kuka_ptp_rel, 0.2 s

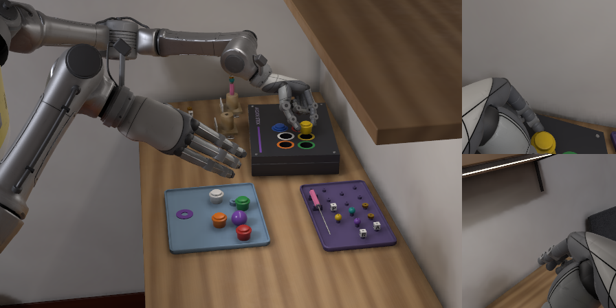R joints 20 77 17 132 -122 88 -72, 534 -350 1123, 60 45 -66, 61 -79 2, 104, tips 9 -10 133, 25 112 135, 7 113 135, -11 113 131. L joints 46 51 -38 72 -121 42 -116, 799 260 853, 26 -58 -77, -89 -45 3, 17, tips 15 -26 134, 16 -71 136, 7 -48 69, -11 -46 61. Torso joints 658. Base. Camera 488 -1433 1680, 6 88 -47, 100 -9 -2

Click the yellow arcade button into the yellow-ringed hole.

L: PTP_REL {A1 -0.18, A2 -0.41, A3 -0.19, A4 -0.53, A5 -0.15, A6 -0.55, A7 -0.20}
L: GRIP(1.8)
